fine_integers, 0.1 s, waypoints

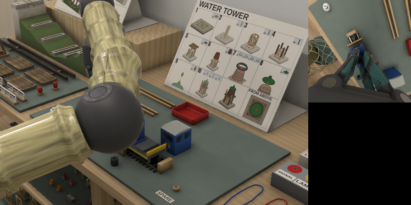R 663 186 131, 0 0 -100, 93 -36 0, 14. Camera 393 -1005 734, 29 84 -46, 94 -33 -1
66332,18649,13143,25845,17785,-16,1407

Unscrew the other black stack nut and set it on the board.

66289,18627,13872,26639,16582,-20,32
